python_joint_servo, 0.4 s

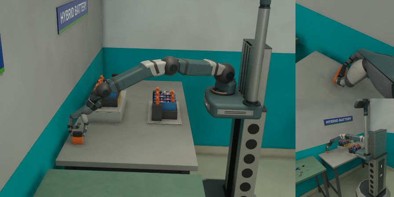R joints -25 72 39 27 32, 792 368 51, 0 35 -94, 100 -1 0, 25, tips 15 19 124, 15 73 126, 6 43 74. Torso joints 582. Base. Camera 431 1874 798, 2 -94 -35, -100 -3 3
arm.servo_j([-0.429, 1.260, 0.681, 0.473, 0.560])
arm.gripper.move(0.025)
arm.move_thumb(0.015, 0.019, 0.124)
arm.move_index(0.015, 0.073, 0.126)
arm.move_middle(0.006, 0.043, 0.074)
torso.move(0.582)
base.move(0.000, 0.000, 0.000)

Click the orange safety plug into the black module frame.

arm.servo_j([-0.428, 1.248, 0.689, 0.477, 0.560])
arm.gripper.move(0.008)
arm.move_thumb(0.016, 0.038, 0.120)
arm.move_index(0.017, 0.054, 0.121)
arm.move_middle(0.006, 0.043, 0.070)
